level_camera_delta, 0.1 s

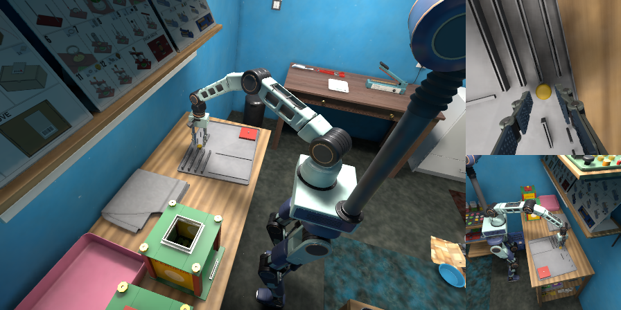R -127 870 1023, -1 100 -1, -98 -1 20, 42. Base. Camera 928, 5 68 73, 100 -7 0

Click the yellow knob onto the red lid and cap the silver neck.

R500518501500500500500 B500500500
